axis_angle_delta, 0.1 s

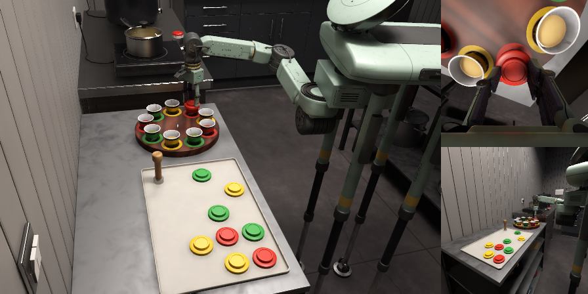R 653 -319 896, 0 0 -100, 64 -77 0, 45. Base. Camera 626 1120 1657, -6 -82 -57, -100 4 5

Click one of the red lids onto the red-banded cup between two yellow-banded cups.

position: 0.0 0.0 0.0; gripper: 3.9
base: 0.0 0.0 0.0
